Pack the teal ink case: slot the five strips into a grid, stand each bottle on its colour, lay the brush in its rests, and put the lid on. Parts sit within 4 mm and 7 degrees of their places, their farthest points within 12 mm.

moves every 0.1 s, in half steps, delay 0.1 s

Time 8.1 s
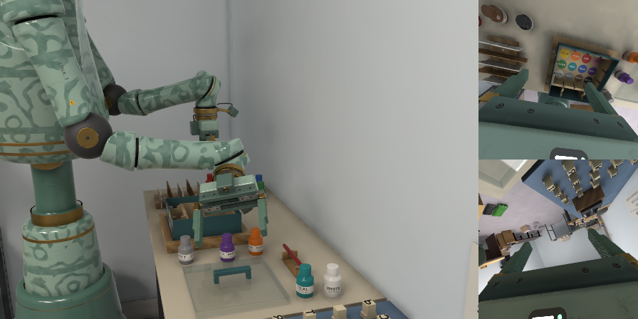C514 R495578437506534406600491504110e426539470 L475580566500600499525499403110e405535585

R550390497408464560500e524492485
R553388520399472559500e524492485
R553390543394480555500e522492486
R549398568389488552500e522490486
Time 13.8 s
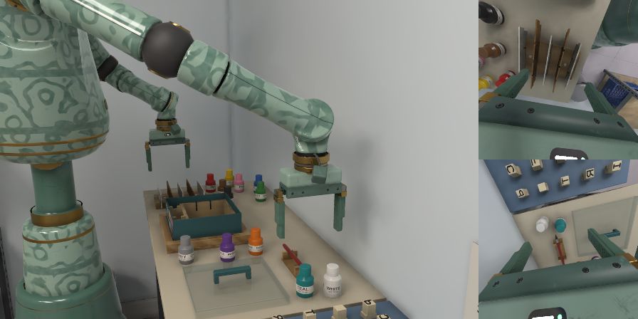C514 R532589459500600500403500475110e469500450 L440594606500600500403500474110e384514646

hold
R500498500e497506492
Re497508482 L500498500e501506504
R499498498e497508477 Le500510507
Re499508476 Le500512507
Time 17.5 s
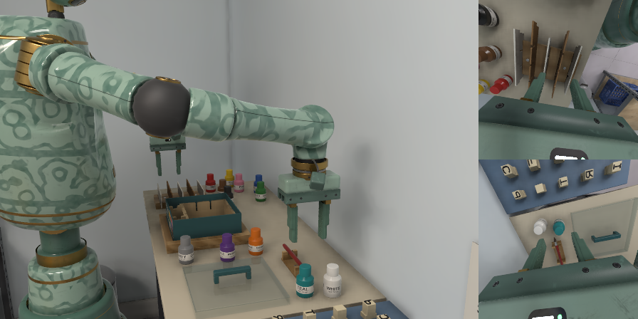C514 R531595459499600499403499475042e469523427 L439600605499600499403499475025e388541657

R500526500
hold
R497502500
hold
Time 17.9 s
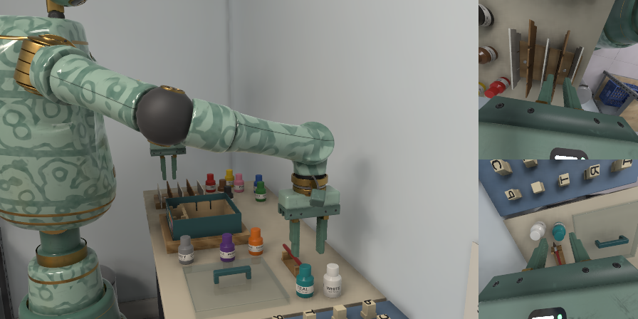C514 R531600459499600499403499475042e470524427 L439602605499600499403499475020e388542657

hold
hold
L498510501
L498522501502500499500
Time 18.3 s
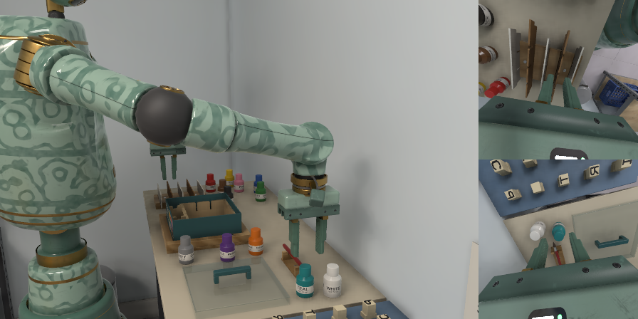C514 R531600459499600499403499475042e469524427 L439604605499600499403499475020e388542657

L497540500
L497550500
L498542501
L500528500
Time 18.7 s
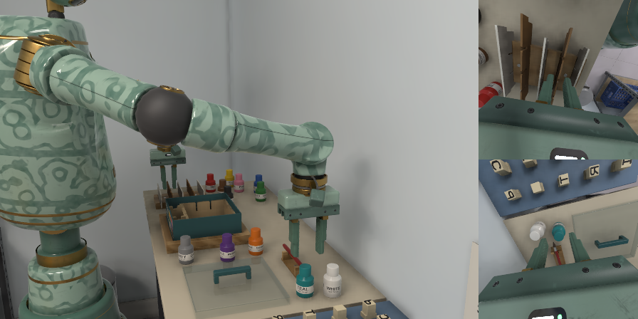C514 R531600459499600499403499475042e469524427 L439612606500600499403500475020e387546655

L500514500
hold
hold
L499498498500500500480
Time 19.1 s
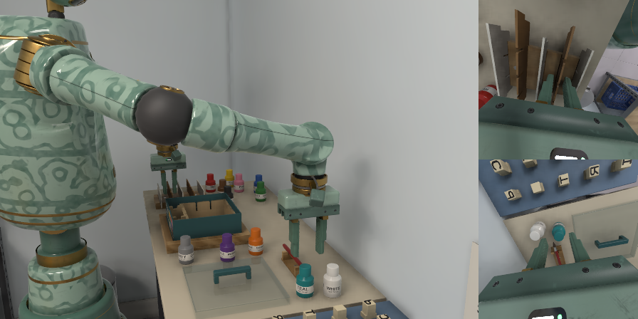C514 R531600459499600499403499475042e469524427 L439614606500600499403500475015e387547654

hold
hold
hold
hold
hold
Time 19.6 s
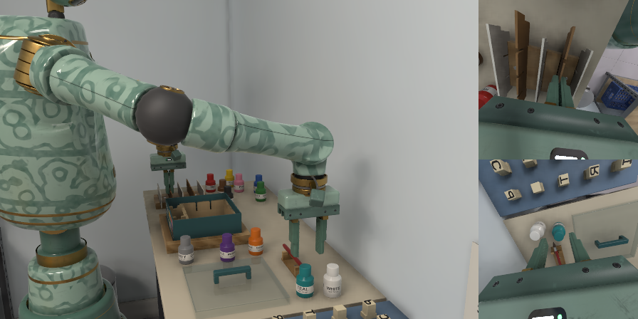C514 R531600459499600499403499475042e469524427 L439614605500600499403500475002e387547654

L500484500
L500464500
L504432495
L510410480
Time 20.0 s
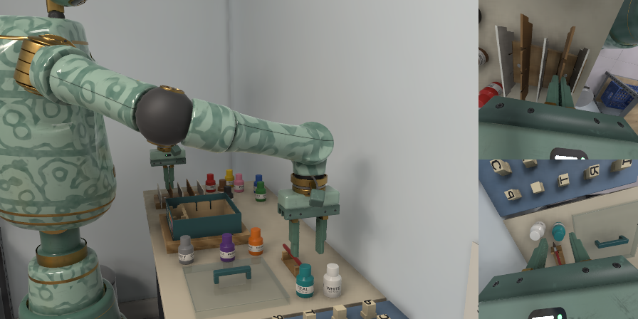C514 R531600459499600499403499475042e469524427 L439606605500600499403500475002e388544656

L526412448500500500500
L543428415
L556458392
L560486384
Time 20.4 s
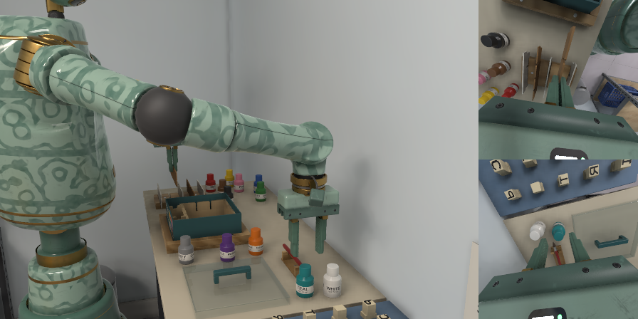C514 R531600459499600499403499475042e469524427 L448591589500600500403500475002e408544649

L561496378497500500500e608522408
L558498378e595518400
L559500380e584512396
L560502381e572508390
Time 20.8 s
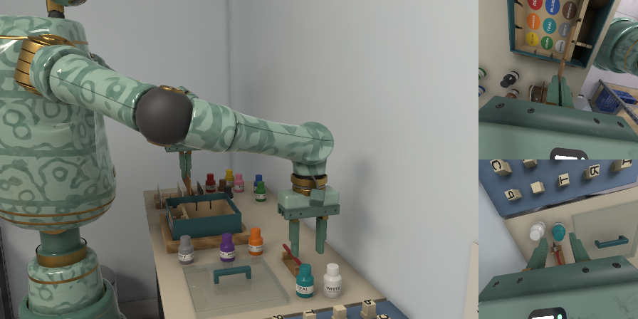C514 R531600459499600499403499475042e469524427 L461591562499600500403499475002e431547627

L553514394e550514397
L542526413e527520409
L523534447e505526444
L510534480e491526474
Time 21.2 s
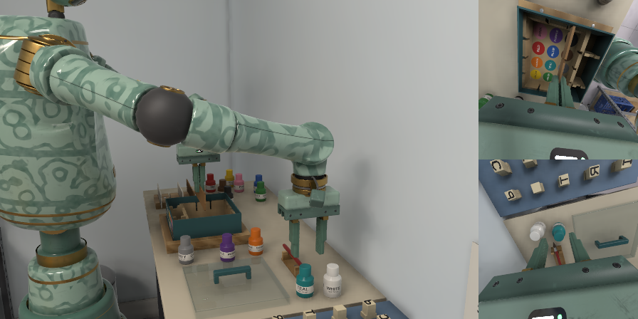C514 R531600459499600499403499475042e469524427 L470596544499600500403499475002e438550609

L502524499
hold
hold
hold
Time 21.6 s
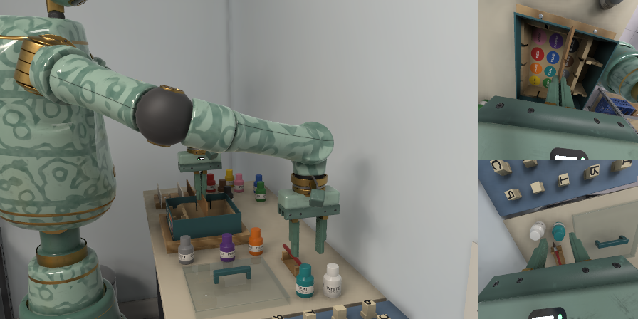C514 R531600459499600499403499475042e469524427 L471599544500600499403500475002e437552608

L500500500
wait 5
L498500501
L497504502501500502500
L495508504
L497508502
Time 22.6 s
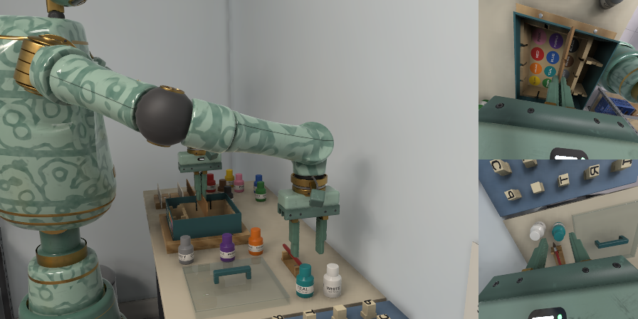C514 R531600459499600499403499475042e469524427 L470599544499600499403499475002e436553608

L498510501
L500510500
L500510500
L497510500
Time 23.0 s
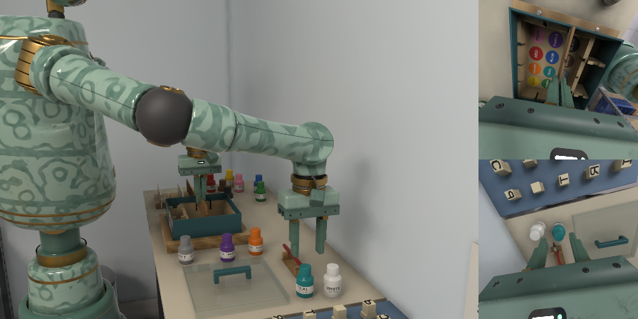C514 R531600459499600499403499475042e469524427 L470602544499600499403499475002e436554608

L497510500
L498508501
L500508500
L500510500
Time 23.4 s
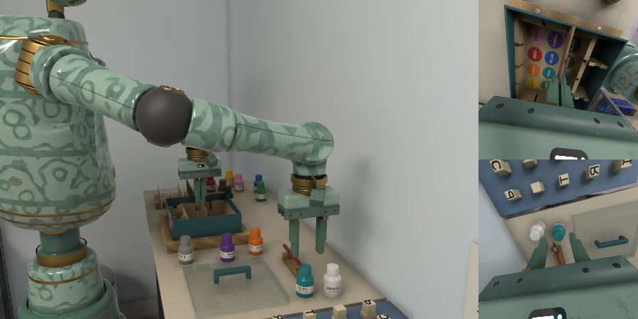C514 R531600459499600499403499475042e469524427 L470604544499600499403499475002e435555607

L500510500
L498510501
L497510500
L499510498
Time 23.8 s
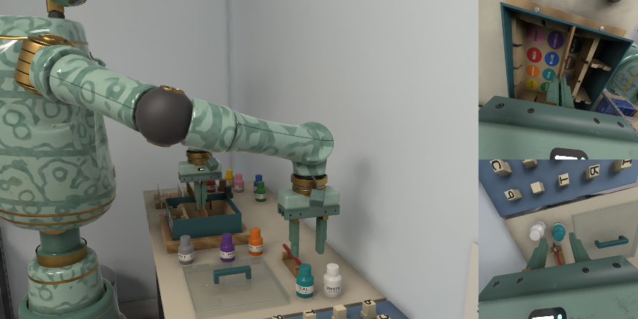C514 R531600459499600499403499475042e469524427 L470606544499600499403499475002e434556607

L500508500
L498508501
L498510501
L500510500
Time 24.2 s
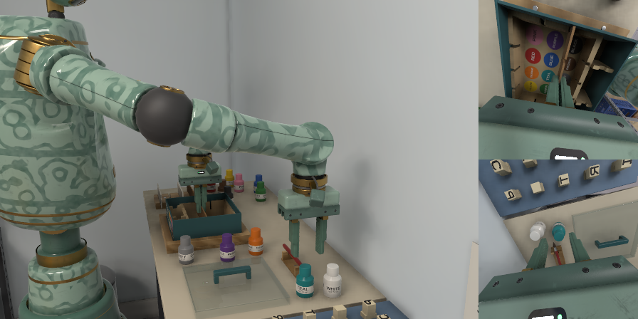C514 R531600459499600499403499475042e469524427 L470609544499600499403499475002e433557607

L500510500
L499510498
L497510500
L498510501
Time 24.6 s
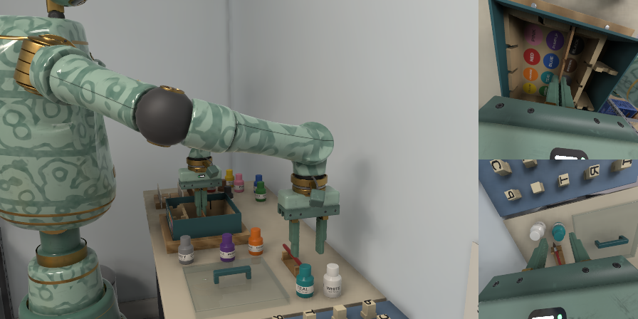C514 R531600459499600499403499475042e469524427 L470611544499600499403499475002e432558606

L500510500
L500508500
L500506500
hold
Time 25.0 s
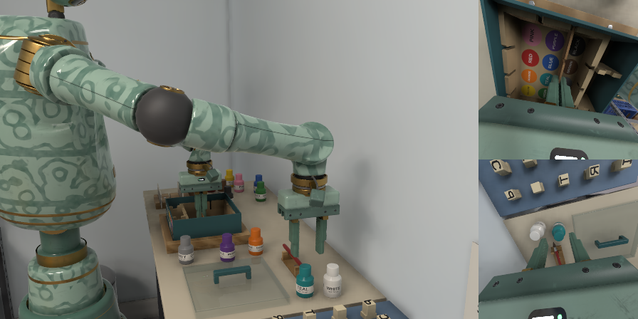C514 R531600459499600499403499475042e469524427 L470613544499600499403499475002e432559606

L498502501
R500500500
hold
L500500500
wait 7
L500500500500500500510
hold
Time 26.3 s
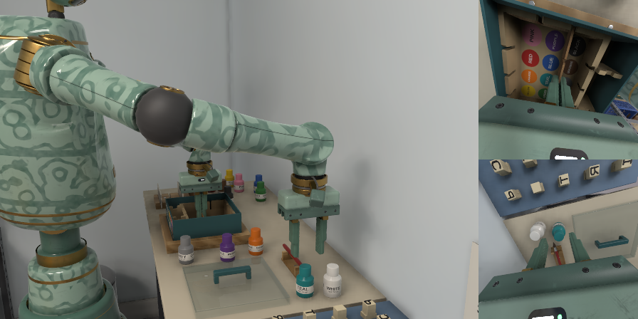C514 R531600459499600499403499475042e469524427 L470613544499600499403499475002e432559606

L498500501
hold
hold
hold
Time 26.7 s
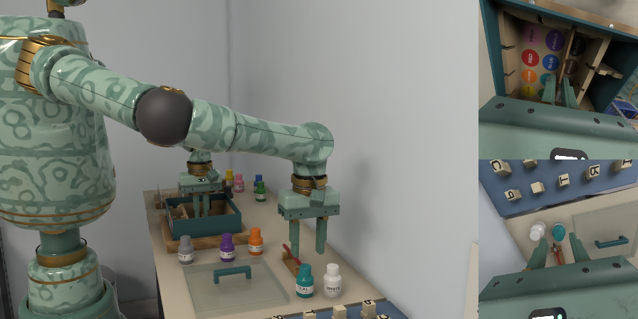C514 R531600459499600499403499475042e469524427 L470613544499600499403499475012e432559606

hold
L499484498
L499464498
L500434503
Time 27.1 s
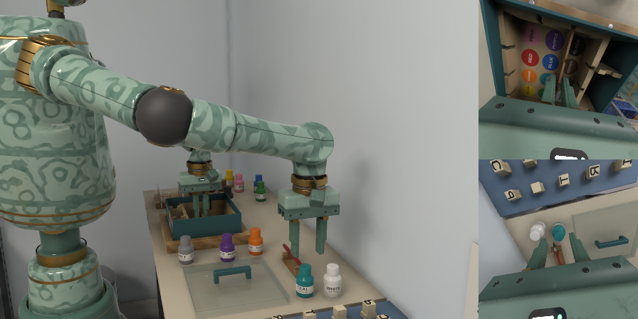C514 R531600459499600499403499475042e469524427 L470609544499600499403499475012e433557606

L496414515
L487432555
L477468598500500500508
L472488622e447494603
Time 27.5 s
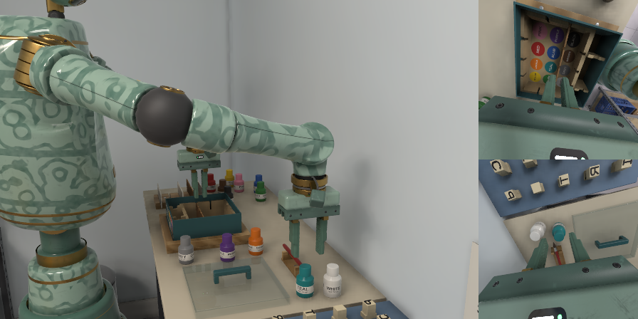C514 R531600458499600499403499475042e469525427 L468597552500600499403500475015e434550619

L470496626e432496599
L469500624e425492592
L470500626
L468502627
